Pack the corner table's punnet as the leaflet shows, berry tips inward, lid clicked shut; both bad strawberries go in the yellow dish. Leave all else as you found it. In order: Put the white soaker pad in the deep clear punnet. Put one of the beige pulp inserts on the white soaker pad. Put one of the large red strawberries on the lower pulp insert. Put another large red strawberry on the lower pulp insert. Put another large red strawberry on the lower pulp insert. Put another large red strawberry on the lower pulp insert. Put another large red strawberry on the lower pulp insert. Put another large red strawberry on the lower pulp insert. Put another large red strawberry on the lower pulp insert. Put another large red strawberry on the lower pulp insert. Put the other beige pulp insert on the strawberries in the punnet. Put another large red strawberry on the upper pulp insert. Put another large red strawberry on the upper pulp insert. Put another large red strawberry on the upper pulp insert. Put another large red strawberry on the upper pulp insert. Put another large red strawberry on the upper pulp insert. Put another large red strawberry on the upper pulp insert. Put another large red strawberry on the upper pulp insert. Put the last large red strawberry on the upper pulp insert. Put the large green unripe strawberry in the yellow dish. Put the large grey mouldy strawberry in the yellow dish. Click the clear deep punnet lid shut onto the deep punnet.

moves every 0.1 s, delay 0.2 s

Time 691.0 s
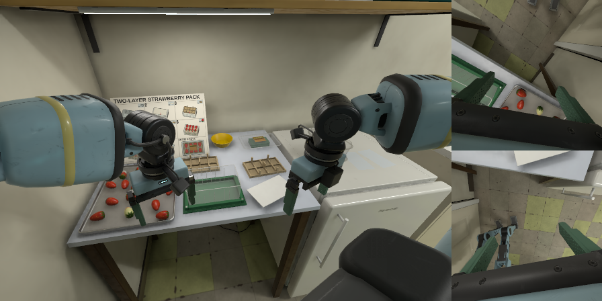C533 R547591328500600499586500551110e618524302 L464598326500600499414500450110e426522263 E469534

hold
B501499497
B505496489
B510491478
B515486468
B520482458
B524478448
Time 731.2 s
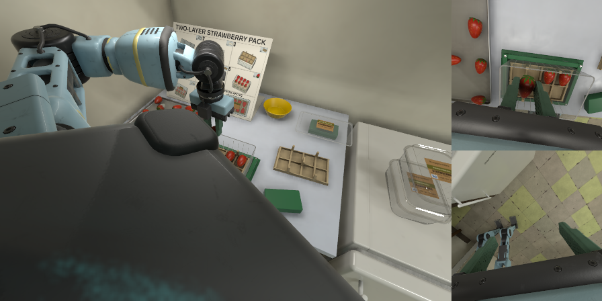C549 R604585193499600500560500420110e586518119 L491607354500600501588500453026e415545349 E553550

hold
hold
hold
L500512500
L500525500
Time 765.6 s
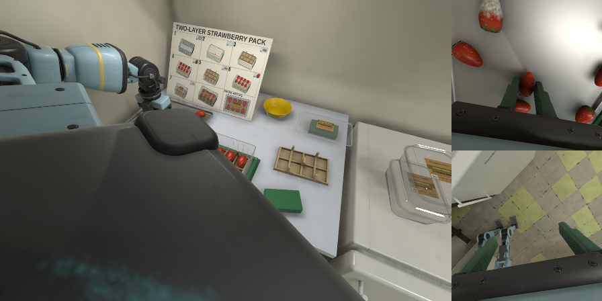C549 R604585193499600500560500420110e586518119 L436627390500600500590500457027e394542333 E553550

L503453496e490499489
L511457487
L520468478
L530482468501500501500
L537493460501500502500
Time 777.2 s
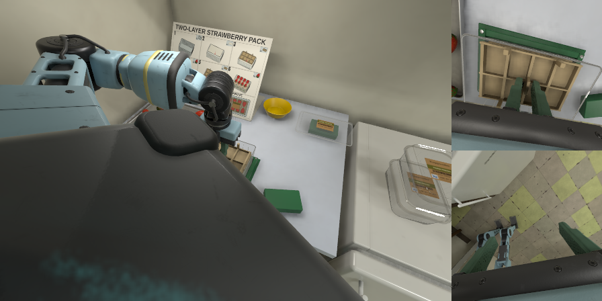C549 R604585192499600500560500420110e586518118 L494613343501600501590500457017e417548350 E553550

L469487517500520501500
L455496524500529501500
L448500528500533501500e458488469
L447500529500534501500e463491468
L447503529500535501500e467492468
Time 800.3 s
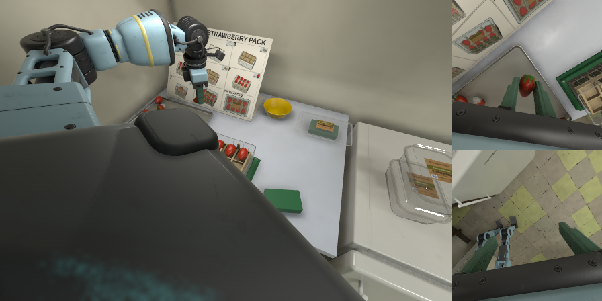C549 R604586193499600500560500420110e586518119 L477605394499600501532501405026e414546349 E553550

L512504444501465501500
L511507448500468500500
L509508459500475500500
L506507472500483500500
L503505485500492500500
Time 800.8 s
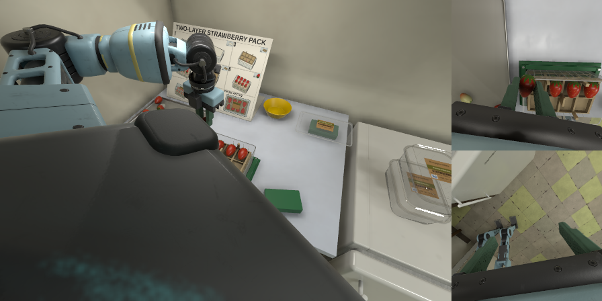C549 R604585193499600500560500420110e586518119 L483606362496600503584505447026e410545346 E553550

hold
L501501500499500500500
hold
L500500500
L500502500
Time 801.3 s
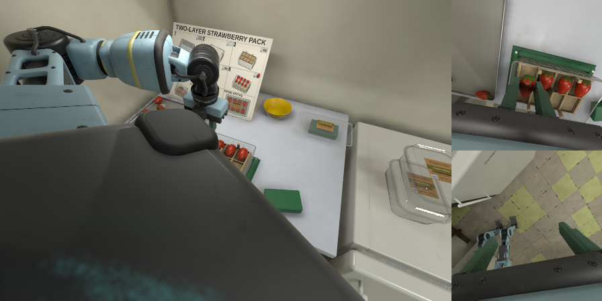C549 R604585193499600500560500420110e586518119 L484608356495600502590505456026e411545347 E553550

L500512500
L500522500
L500523500
L500518500
L500509500
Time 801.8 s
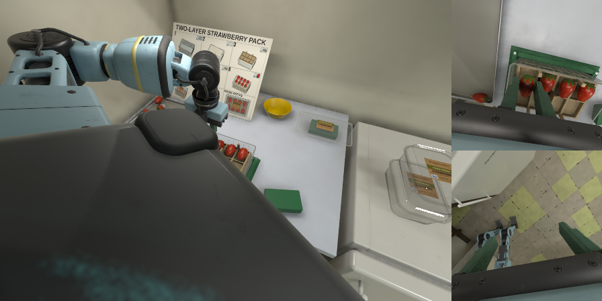C549 R604585193499600500560500420110e586518119 L484614356495600502590505456026e411547347 E553550

L500503499501500500504
hold
L500500500
hold
hold
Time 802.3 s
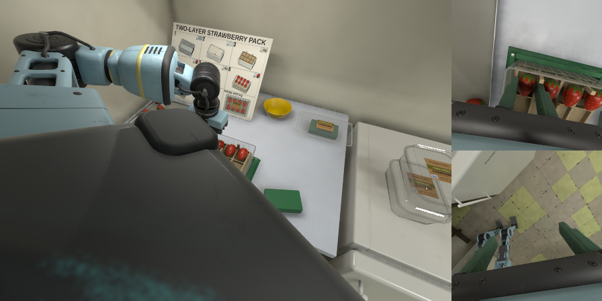C549 R604585193499600500560500420110e586518119 L484617356495600503590506456030e412547347 E553550

L500488500
L499477499499499500500
L494473498499493500500
L487477496499486500509
L477485492499476500500e478493486
L468495488499466500500e471492479
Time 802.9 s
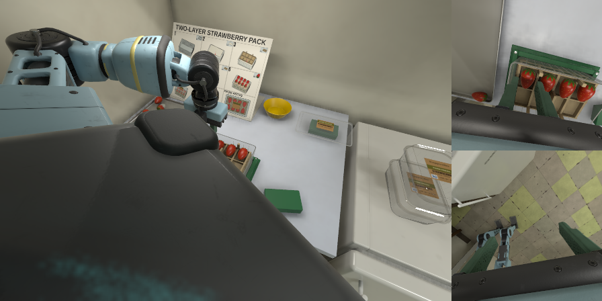C549 R604585193499600500560500420110e586518119 L483610356495600502592505460030e410545346 E553550

L463501487498461501500e469493475
L463503487498461501500
L463511486498461502500
L464515487499461503500
L464521487499461504500
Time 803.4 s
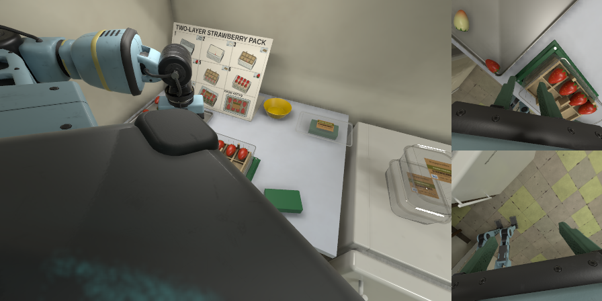C549 R604585193499600500560500420110e586518119 L465607349494600496596506526039e393540332 E553550

L466525488499463504500e482493477
L473522491499471503500
L481516494499480502500
L490509497500490501500
hold
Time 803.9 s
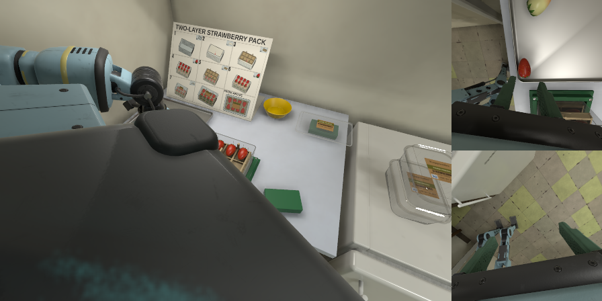C549 R604585193499600500560500420110e586518119 L449617343493599490564512576039e385536322 E553550

hold
hold
L500510500500492500497
L500519501500486500500
L500522501500490500500
